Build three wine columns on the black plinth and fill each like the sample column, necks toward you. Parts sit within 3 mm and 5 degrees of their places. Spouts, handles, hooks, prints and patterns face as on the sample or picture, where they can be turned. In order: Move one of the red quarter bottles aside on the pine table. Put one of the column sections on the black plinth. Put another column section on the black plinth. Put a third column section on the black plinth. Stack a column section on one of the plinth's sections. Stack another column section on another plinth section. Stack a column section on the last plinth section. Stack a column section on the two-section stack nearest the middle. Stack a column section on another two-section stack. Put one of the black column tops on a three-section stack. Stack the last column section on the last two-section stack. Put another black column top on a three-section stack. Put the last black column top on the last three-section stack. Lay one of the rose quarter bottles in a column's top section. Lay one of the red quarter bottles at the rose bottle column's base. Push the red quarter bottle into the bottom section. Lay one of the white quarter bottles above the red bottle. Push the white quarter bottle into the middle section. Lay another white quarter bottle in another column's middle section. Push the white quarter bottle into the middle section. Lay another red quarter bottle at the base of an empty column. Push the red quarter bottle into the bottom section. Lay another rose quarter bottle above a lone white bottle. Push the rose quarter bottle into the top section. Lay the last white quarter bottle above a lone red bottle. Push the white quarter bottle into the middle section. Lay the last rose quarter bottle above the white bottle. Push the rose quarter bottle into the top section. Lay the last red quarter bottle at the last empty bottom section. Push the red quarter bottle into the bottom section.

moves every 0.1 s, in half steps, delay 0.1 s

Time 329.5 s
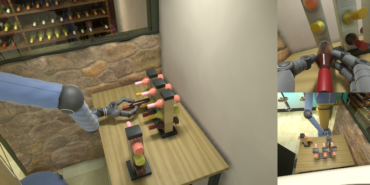C537 R474732518593511536531534411038t500470676i515529678m485530678e417633420

hold
hold
R500496500
hold
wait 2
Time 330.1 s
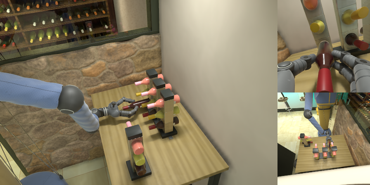C537 R474732518593511536531534411038t500470676i515529678m485530678e417633420

hold
R495494503501502498500
R497494503
R503494505
R507494504
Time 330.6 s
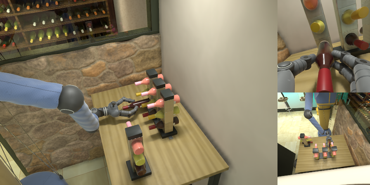C537 R475732518593511535530534411038t500470676i515529678m485530678e416634420

R507494504
R505494503
hold
hold
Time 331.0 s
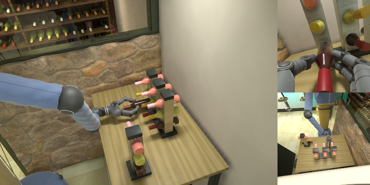C537 R476732519593511535530534411038t500470676i515529678m485530678e417634420

R507494504
R522494510
R536494514
R543494518
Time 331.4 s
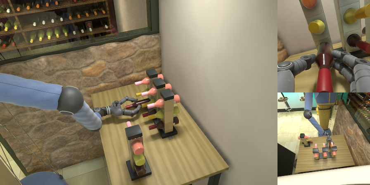C537 R481732521593510535530534411038t500470676i515529678m485530678e416635418

R549494517
R545494516
R534494511
R523494508
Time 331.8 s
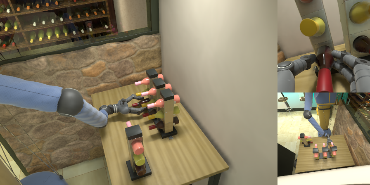C537 R492732524593510535530534411038t500470676i515529678m485530678e416636417

R509494504
hold
hold
hold
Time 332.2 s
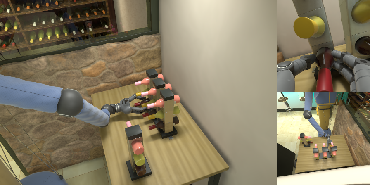C537 R493732525593511535530534411038t500470676i515529678m485530678e416636417

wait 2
R498498501500500500500t500510497i500491498m500492499
Rt500499500i500499500m500499500
Rt500499500i500501500m500501500
Rt500498500i500503500m500502500
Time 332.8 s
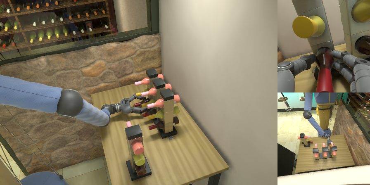C537 R493732525593511535530535411040t500468677i515531678m485532678e416636417

Rt500497500i500504500m500503500
Rt500491500i500508500m500507500
Rt500491500i500508500m500509500
R483498495502500501500m500506500
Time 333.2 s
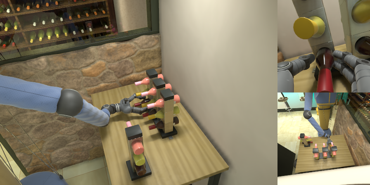C537 R493732525593511535530535411053t500462677i515537678m485537678e416636417

R459498489504500501500m500502500
R443496483512500503500
R433496480521500506500
R434498483527500507500
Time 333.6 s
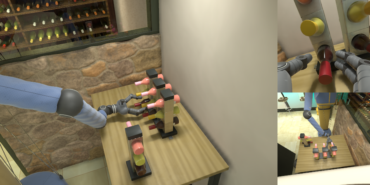C537 R484732522593511536529541414060t500458677i515541678m485541678e416636415

R442498485531502508500
R451496489533502509500e484534481
R458496493533500509500e478546467
R466496495531500508500e474552458
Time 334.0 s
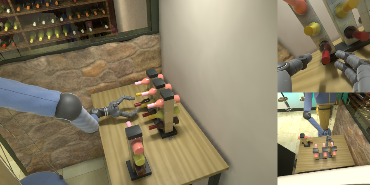C537 R473732519592510538525562425060t500458677i515541678m485541678e413642411

R469494498527500507500e471550459
R471490507521500506500e473546468
R473486516514500502500e475540477
R476482527508500500500e483526495
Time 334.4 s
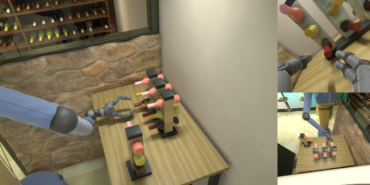C537 R467730519592508539520576438060t500458677i515541678m485541678e408652404

R485480533
R493484527
hold
hold
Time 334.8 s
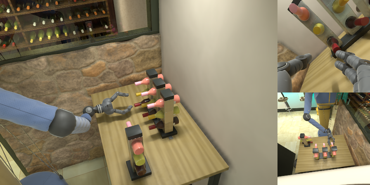C537 R464727524592507539520577439061t500458677i515541678m485541678e407653406

R506496500
R515496504
R521496508
R518496509
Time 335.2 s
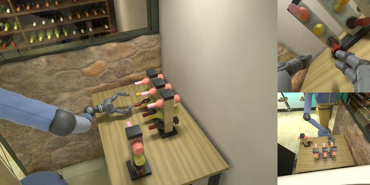C537 R467727525592507539520577440061t500458677i515541678m485541678e407653406

R517496507
R513496506
R507496504
R503498503
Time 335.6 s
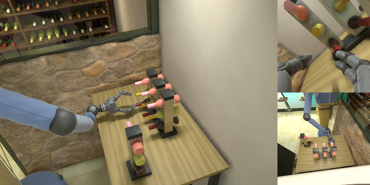C537 R471727526592507539520577440061t500458677i515541678m485541678e407652406

R501498502
hold
hold
hold
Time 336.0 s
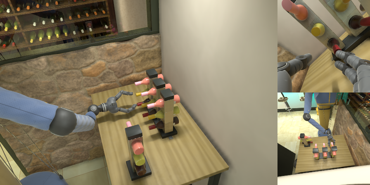C537 R472727526592507539520577440061t500458677i515541678m485541678e407652406

R499496502
hold
R499498502
R499498502
hold
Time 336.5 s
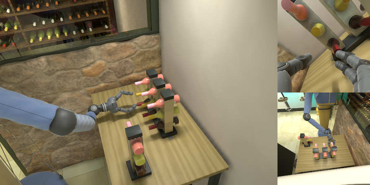C537 R472727526592507539520577440061t500458677i515541678m485541678e407652406

hold
hold
R485496496498500501500
R472494488497500503500
R478490482493500511500e517476467
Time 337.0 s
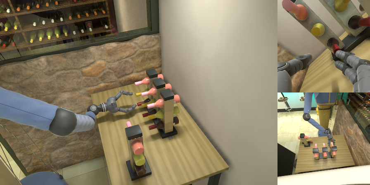C537 R470727525592509539519577439061t500458677i515541678m485541678e408651405

R490486477489502520500e528458449
R494478469485504527500
R490472468482506530500
R483466469479506532500
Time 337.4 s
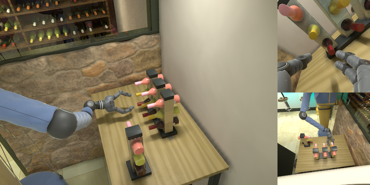C537 R468724518589529534503572430061t500458677i515541678m485541678e414642391

R476464473479504532500
R465462476482502528500
R456458480485502527500
R441454487486504523500
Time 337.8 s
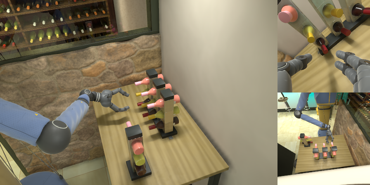C537 R461717513581552526487560421061t500458677i515541678m485541678e409645373

R423448492489504520500
R411444501492502514500
R403448507494500507500
R409456517498500499500
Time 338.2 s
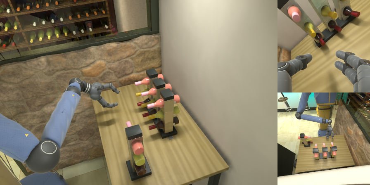C537 R442706512575562521479553418061t500458677i515541678m485541678e399657368

R424468523503500495500
R436478524506500493500
R452488525506498491500e552426545
R470496521504498491500e549426548
